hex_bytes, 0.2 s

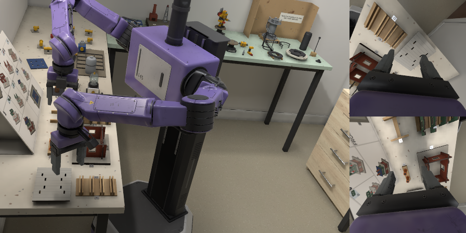R -262 712 1120, 0 100 1, 99 0 12, 70. L -174 758 855, 0 100 0, -72 0 -69, 70. Base. Camera 863, 10 53 84, 98 -19 0

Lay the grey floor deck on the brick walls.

5C580B85F8107F97BF4168A88F48167F87FE9BA425800800800
